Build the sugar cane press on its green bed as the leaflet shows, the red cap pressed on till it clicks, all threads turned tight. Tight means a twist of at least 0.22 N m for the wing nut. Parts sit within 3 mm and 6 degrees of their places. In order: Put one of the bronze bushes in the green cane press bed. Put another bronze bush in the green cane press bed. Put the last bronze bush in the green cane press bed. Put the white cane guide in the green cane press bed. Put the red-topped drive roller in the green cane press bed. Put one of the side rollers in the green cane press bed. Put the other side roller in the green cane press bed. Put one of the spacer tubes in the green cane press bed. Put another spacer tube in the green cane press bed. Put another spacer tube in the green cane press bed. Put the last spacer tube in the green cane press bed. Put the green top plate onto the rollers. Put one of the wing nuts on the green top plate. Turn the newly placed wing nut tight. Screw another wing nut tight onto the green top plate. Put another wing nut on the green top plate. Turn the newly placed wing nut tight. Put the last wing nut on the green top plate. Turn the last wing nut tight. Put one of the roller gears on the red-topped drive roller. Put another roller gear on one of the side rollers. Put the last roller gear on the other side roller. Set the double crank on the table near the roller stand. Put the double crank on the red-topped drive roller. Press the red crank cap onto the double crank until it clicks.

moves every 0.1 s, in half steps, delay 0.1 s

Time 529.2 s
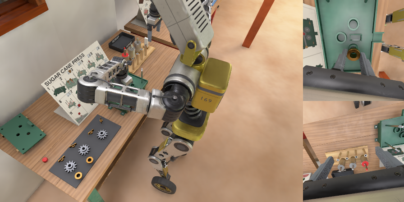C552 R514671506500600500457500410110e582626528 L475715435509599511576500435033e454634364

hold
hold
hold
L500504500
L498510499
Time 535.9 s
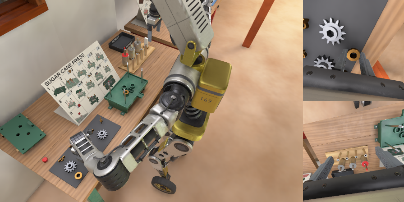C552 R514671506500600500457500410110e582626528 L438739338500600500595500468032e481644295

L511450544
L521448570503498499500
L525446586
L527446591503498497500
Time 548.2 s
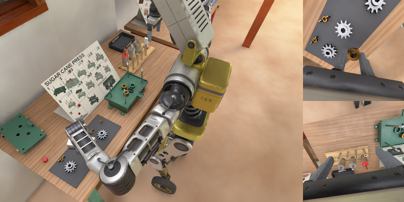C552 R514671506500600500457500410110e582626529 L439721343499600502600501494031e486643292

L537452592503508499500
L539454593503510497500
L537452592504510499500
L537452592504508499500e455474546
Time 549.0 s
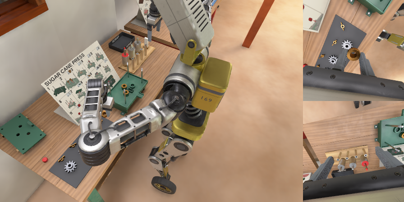C552 R514671506500600500457500410110e582626529 L456700384501600506598500481031e467633311

L537452594503508499500e462468578
L537454592503508497500e470466587
L539458595504508499500e476468587
L540470597504508499500e480476594
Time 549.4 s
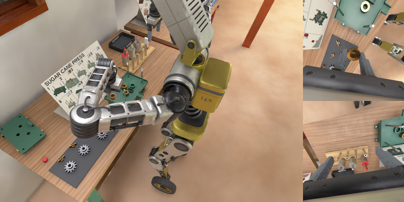C552 R514671506500600500457500410110e582626529 L464690405502600508597500475031e459625329

L539488599504510499500e484486600
L538514597504510499500e489498599
L538536590503508499500
L533560580503506499500
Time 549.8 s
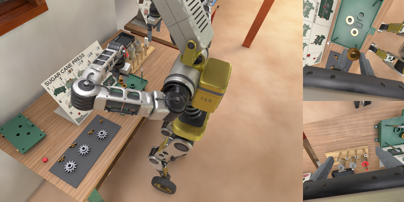C552 R514671506500600500457500410110e582626529 L473687426503599510595500468031e455622351

L528578570504506499500
L524582562504506499500
L522578556503506499500
L519568546502504501500
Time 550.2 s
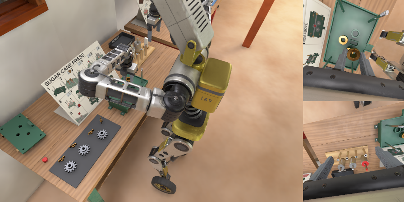C552 R514671506500600500457500410110e582626529 L480702443505599512593500463031e455630370

L514558536502502501500
L506544521502502501500
L501530509
L499514502
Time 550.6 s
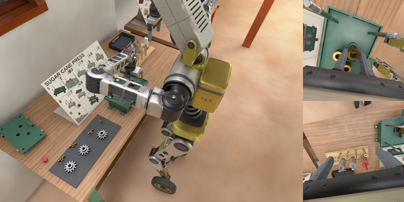C552 R514671506500600500457500410110e582626529 L484715451505599512592500461031e457639379

L500504500
hold
hold
L500506500
L500510500
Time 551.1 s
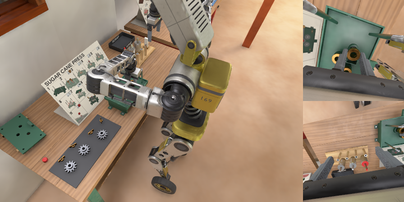C552 R514671506500600500457500410110e582626529 L484717451505599513592500461031e457640380

L500510500
L500508500
L499506497
L499504497498500499500
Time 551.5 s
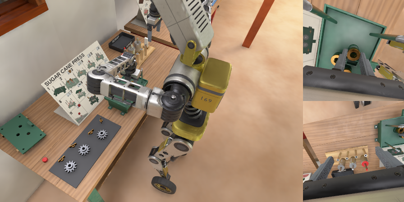C552 R514671506500600500457500410110e582626529 L484719451505599513592500461031e457641380

L500504500488500505500
L501504503478500510500
L501502503483500507500
hold
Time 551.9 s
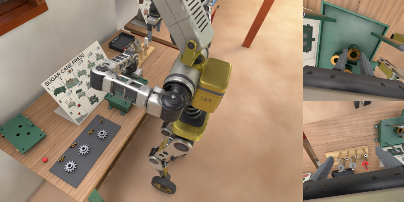C552 R514671506500600500457500410110e582626529 L484720451501600502592500461031e459641385

hold
R498500506500508500500 L500508500500500500500
R498502512500516500500 L502518501497500501511
R498506518500524500500 L502514501
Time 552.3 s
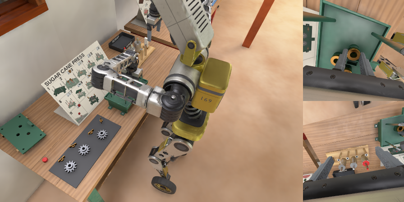C552 R514671507500600500453500412110e582626529 L484722451501600501592500461031e460641387

R496506524500532500460 L500500500
R494506525500536500460 L497480497
R496506526500538500460 L495460488
R496506526500538500460 L489442469
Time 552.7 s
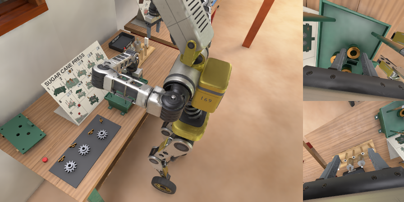C552 R513672512500600500433500426065e582628529 L483720451500600500592500461042e460641387

R496508526500536500465 L484428451
R494508525500536500500 L481422441e483446436
R494508525500536500500 L481422437e488444429
R496510526502536501500 L479422434
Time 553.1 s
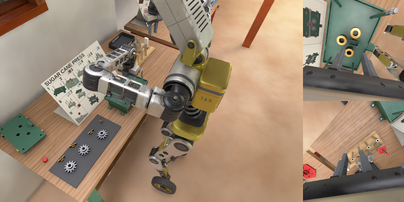C552 R512674518500600499415500448030e582629529 L480704440500600501592500461042e457631376

R495510528502538501500 L477426429
R496510526500538500500 L475438420
R496510526500536500500 L472452413
R496512526500536500500 L470464406
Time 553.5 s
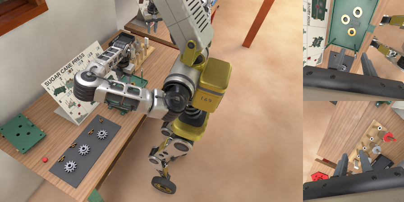C552 R511676524500600500403500474030e582630529 L475689423500600501592500461042e455622357

R496512526500536500500 L468470403
R496512526500536500500 L468472403e525496397
R496512526500536500500 L469474402
R495512528502538501500e495510503 L469476402
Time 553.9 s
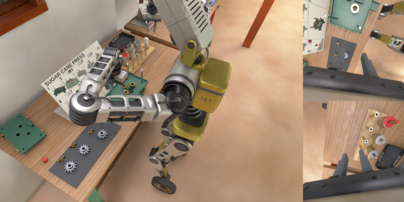C552 R510679529500600500400500502030e582630529 L468682402500600501592500461042e459620333

R493514527502538501500 L468476403
R496516526500536500500 L468474403
R496514526500536500500 L468474403
R496514526500536500500 L470476406
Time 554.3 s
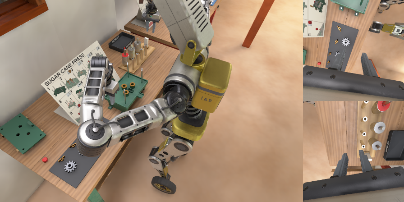C552 R509682535500600500405500530030e581632530 L461676381500600501592500461042e468624311

R494516525500536500500 L470478412497500501500
R493518527500536500500 L474482426
R495518528502538501500 L479486441
R496518526502538501500 L485490457
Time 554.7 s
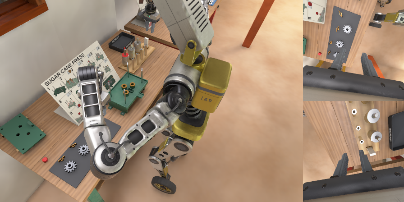C552 R508686541500600500417500556030e579632530 L455672363500600501592500461042e479630298

R496518526500536500500 L491494470
R495518528500536500500
R496520526500536500500
R496520526500536500500 L498500499
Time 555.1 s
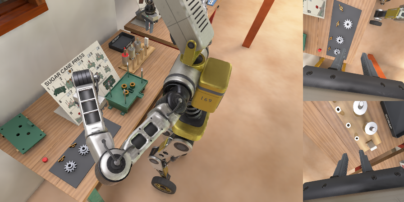C552 R507690547500600500436500577030e577632530 L453670358500600500592500461042e483633294

R496522526500536500500
R496522526500538500500
R496522526502538501500
R495520528502536501500
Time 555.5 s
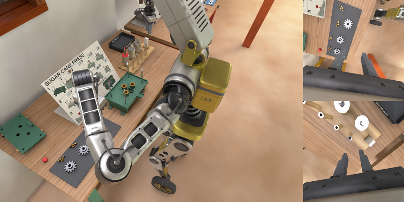C552 R506694553500600500461500592030e574632531 L453670358500600500592500461042e483633295

R495522528500536500500
R494524525500536500500
R494524525500536500500
R496524526500536500500
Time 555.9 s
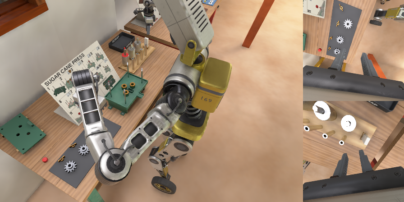C552 R505700559501600500488500599030e570633531 L453670358500600500592500461042e483633295

R496524526502536501500
R496524526502538501500
R496526526499538502500
R496526526499536502500
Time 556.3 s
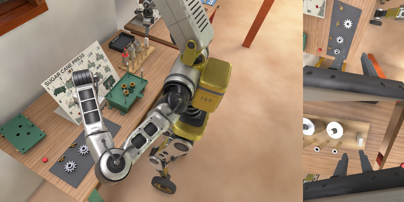C552 R504705565500600500517500599030e566634531 L453670358500600500592500461042e483633295

R496528526500534500500
R495528522500530500500
R496528518502524501500
R498526512502516501500
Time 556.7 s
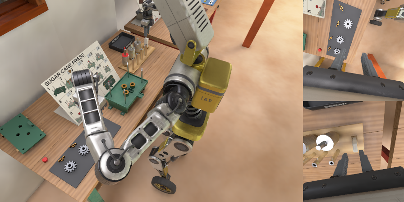C552 R503711570500600500540500591030e561637531 L453670358500600500592500461042e483633295

R500524506500508500500
R499514504500504500500
hold
R500500500
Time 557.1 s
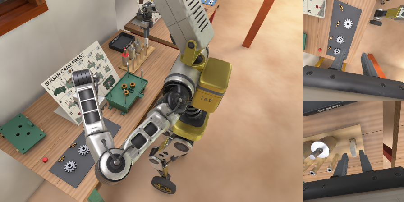C552 R503715571500600500546500589030e558639530 L453670358500600500592500461042e483633295

hold
R500502500
R501514498
R501526498500498500500
R501534498
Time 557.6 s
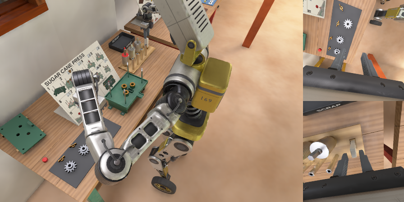C552 R503718571500600500546500589030e558639530 L453670358500600500592500461042e483633295

R501534498
R500528500
R500520500500498500500
hold
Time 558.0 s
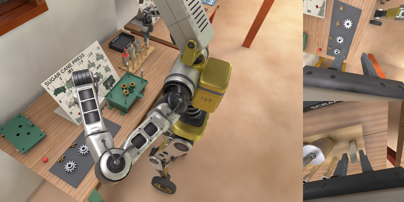C552 R503724571500600500545500589030e556642530 L453670358500600500592500461042e483633295

hold
R500500500
R502502501500500500470
hold
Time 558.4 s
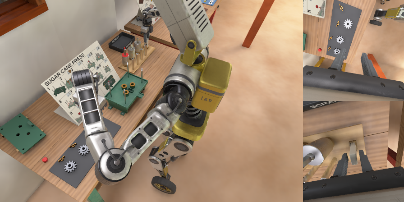C552 R503725571500600500545500590027e556643530 L453670358500600500592500461042e483633295

R500500500
hold
R500488500
R500466500
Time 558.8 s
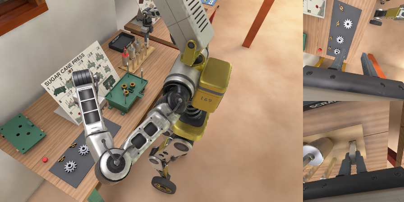C552 R503725571500600500545500590013e556643530 L453670358500600500592500461042e483633295

R499440496
R499418489
R498408474
R494408454
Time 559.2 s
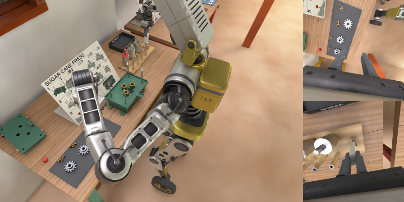C552 R503710569500600500545500589013e560638531 L453670358500600500592500461042e483633295

R491414438497500501500
R487420431
R486432420497502501500
R486452407497502501500
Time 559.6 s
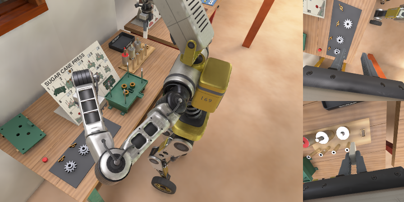C552 R500692555498600500545501589013e568632531 L453670358500600500592500461042e483633295

R487468399497500503500
R483476396
R482480393496500501500e492484498
R483484391495500503500e489480496
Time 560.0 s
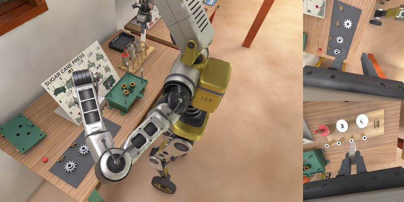C552 R497684533497600499545503589013e571631530 L453670358500600500592500461042e483633295

R484482394
R484482394495500503500
R482482393
R484482394497500501500
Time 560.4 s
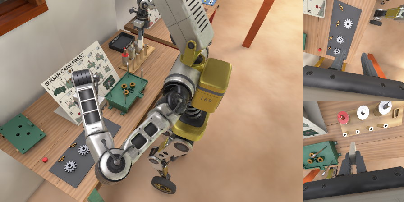C552 R493680510495600496545506589013e567627530 L453670358500600500592500461042e483633295

R484482394497500503500e454468487
R484482394
R484482394497500503500
R483484396497500503500
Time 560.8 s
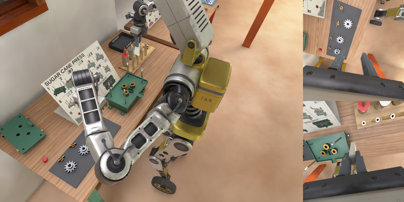C552 R490676486493600495545507589013e557620527 L453670358500600500592500461042e483632295

R483498398
R484518400497500503500e433476466
R485542409e433488466 L500500500
R489566425497502501500e433506468
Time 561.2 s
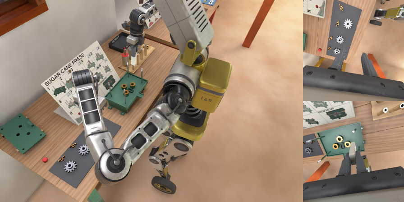C552 R486678464491599494545510589013e542614520 L453671358500600500592500461042e483633295

R490580434497502501500e433518468
R490580440497500503500e437524467
R491572449e445526469
R494562460e454524472
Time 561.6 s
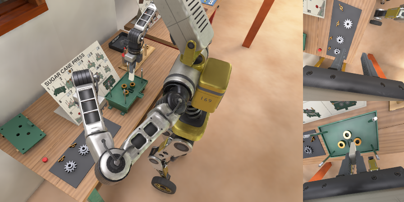C552 R484695449490599492545511588013e527617513 L453670358500600500592500461042e483633295

R494548473
R498534487
R499522496
hold
